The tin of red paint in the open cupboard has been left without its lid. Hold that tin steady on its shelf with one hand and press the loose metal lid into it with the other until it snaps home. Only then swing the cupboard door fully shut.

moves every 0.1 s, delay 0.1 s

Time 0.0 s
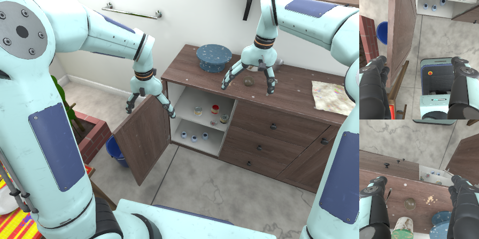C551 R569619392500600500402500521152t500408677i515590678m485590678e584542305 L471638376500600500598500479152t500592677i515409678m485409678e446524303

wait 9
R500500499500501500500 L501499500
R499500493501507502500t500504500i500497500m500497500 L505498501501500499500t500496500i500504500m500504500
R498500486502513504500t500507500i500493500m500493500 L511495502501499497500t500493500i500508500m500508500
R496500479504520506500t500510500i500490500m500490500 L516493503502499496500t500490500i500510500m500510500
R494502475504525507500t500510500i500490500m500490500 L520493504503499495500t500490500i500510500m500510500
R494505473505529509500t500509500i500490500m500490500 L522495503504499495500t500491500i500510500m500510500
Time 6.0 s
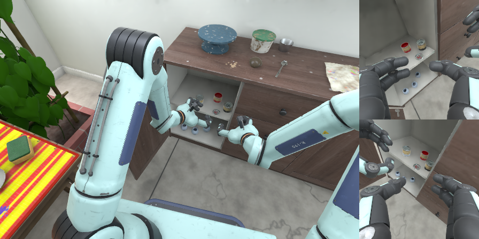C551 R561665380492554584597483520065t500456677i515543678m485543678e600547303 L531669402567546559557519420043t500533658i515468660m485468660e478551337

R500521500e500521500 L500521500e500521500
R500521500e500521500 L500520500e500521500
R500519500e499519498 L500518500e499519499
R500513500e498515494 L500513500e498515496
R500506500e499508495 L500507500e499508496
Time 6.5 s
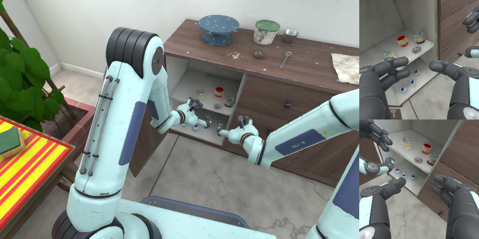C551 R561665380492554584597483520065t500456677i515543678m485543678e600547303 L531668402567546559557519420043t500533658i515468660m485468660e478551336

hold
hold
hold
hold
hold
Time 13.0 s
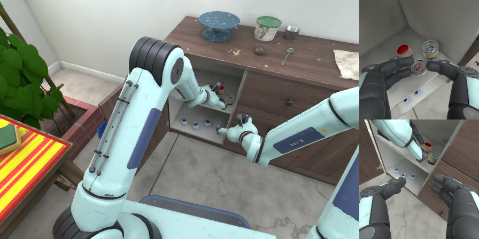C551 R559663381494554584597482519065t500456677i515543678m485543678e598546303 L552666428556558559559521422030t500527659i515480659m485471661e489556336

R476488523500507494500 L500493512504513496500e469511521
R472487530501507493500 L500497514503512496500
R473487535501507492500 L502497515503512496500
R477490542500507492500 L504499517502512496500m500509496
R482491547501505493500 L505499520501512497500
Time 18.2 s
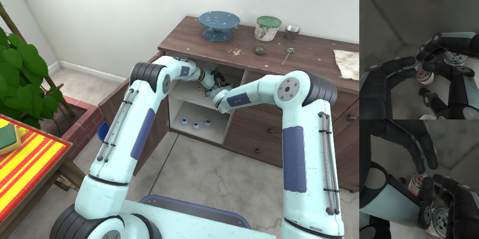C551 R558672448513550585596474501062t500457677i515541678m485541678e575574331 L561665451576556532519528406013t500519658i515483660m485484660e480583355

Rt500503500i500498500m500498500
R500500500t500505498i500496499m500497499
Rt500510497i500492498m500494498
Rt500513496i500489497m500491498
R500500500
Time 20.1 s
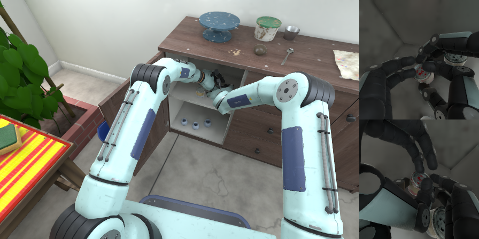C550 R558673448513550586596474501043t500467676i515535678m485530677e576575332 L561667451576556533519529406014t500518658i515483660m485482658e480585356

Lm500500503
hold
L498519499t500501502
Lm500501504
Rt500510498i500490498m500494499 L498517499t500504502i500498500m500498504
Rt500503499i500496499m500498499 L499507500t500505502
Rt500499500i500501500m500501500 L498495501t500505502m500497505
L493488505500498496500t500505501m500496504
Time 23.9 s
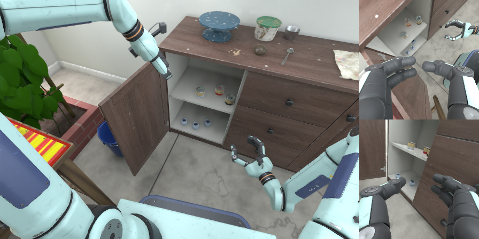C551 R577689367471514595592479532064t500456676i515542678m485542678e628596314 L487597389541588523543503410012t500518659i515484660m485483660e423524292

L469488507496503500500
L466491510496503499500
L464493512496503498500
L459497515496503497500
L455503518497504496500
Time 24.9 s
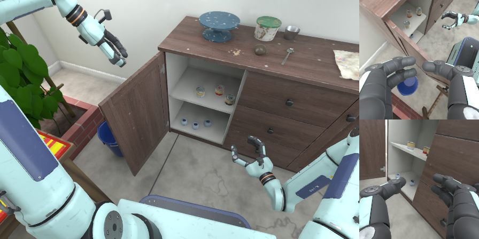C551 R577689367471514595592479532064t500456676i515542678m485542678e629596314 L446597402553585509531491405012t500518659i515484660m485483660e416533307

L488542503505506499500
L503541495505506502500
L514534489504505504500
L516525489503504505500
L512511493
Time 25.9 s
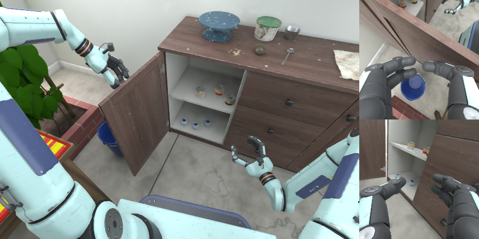C551 R577689367471514595592479532064t500456676i515542678m485542678e629596314 L444621401552585511519500402012t500518659i515484660m485483660e413535309

L527499490500495501500
L533499489499492502500
L538499490499490502500
L540499491499489502500
L539499493500489501500
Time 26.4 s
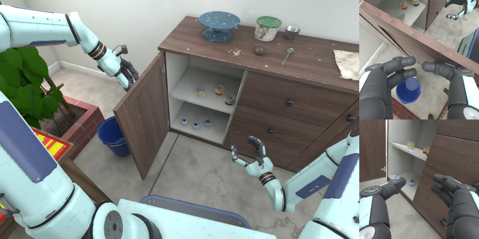C551 R577689367471514595592479532064t500456676i515542678m485542678e629597314 L458621397549586515529500404012t500518658i515484660m485483660e417530304

L539499495500489501500
L539500496500489500500
L539500497500489500500
L538500499500489500500
L537499501500490500500
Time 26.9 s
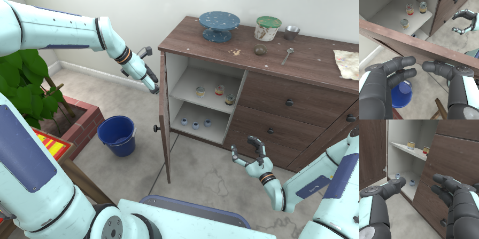C551 R577689367471514595592479532064t500456676i515542678m485542678e629596314 L478621395544587523547500412012t500518658i515484660m485483660e422527300

L535500502501491499500
L533500503501491499500
L530500504501492499500
L528499504501493499500
L526500504501493498500
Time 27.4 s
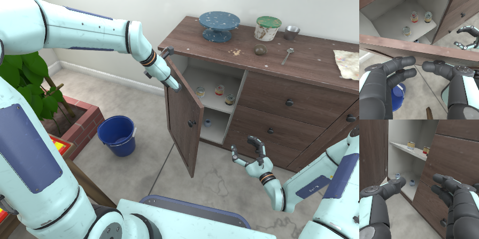C551 R577689367471514595592479532064t500456676i515542678m485542678e629596314 L496621396540586531561500420012t500518658i515484660m485483660e428526303

L524500504501493498500
L522500504501494499500
L521500505502495499500
L520500506502495499500
L519499505501495499500
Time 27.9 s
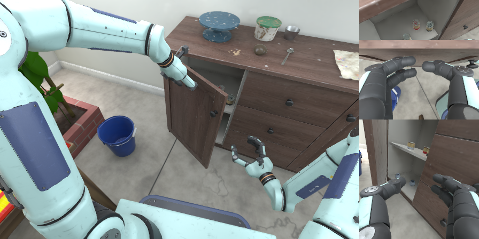C551 R577689367471514595592479532064t500456676i515542678m485542678e629596314 L508621399539585537569500428012t500518658i515484660m485483660e435526306

L519500505501495499500
L518500506501495499500
L516500506502496499500
L516500506502497499500
L515500506501497499500
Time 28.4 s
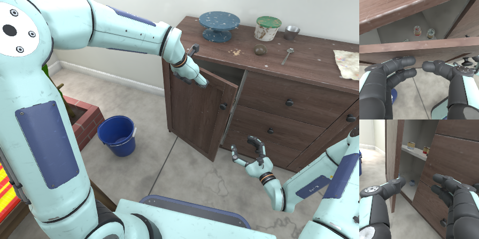C551 R577689367471514595592479532064t500456676i515542678m485542678e628596314 L518621402537583542575500434012t500518658i515484660m485483660e443526308

L514500506501497499500e510502505
L513500506501497499500e509502505
L513499506502497499500
L512500506502497499500
L511500505501497499500
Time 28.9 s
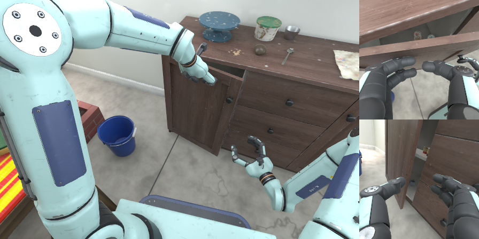C551 R577689367471514595592479532064t500456676i515542678m485542678e629596314 L525620405536582545579500438012t500518658i515484660m485483660e449527311

L510500506501498499500
L510500505501498499500
L509500505
L508500504501498500500
L508500505501498500500
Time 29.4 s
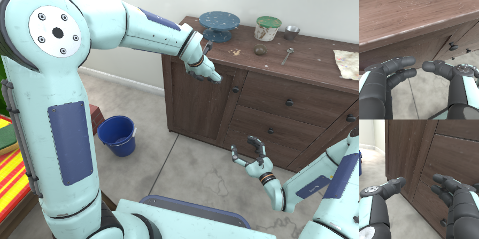C551 R577689367471514595592479532064t500456676i515542678m485542678e629597314 L530620408535580548581500441012t500518658i515484660m485483660e454528312

L508500504501498499500
L504500503
hold
hold
hold
L497500494
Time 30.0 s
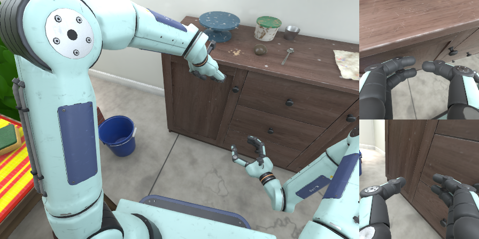C551 R577689367471514595592479532064t500456676i515542678m485542678e629597314 L533621410534580550582500443012t500518658i515484660m485483660e458528313

L495499488
L492496479
L489494473
L487492469
L488491470
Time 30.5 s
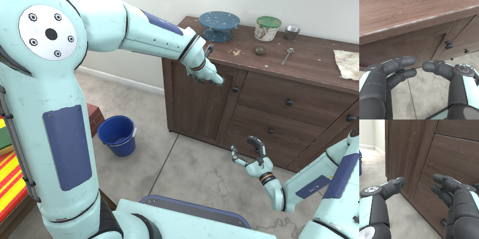C551 R577689367470514595592479532064t500456676i515542678m485542678e629597314 L530619402534579550582500443012t500518658i515484660m485483660e454525306

L490492476
L493495484
L497498492
L499499497
hold
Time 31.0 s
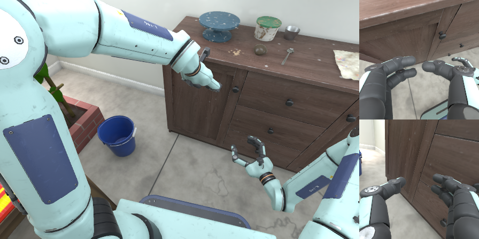C551 R577689367470514595592479532064t500456676i515542678m485542678e629597314 L526616391535579550582500443012t500518658i515484660m485483660e448521298

hold
hold
hold
hold
hold
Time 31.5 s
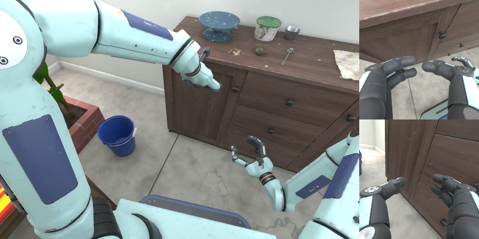C551 R577689367471514595592479532064t500456676i515542678m485542678e629597314 L525616391534580550582500443012t500518658i515484660m485483660e448521298

hold
hold
hold
hold
hold
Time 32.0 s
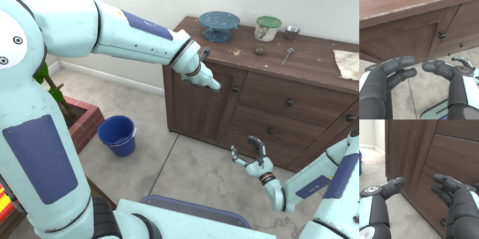C551 R577689367471514595592479532064t500456676i515542678m485542678e629597314 L525616391534580550582500443012t500518658i515484660m485483660e448521298

done
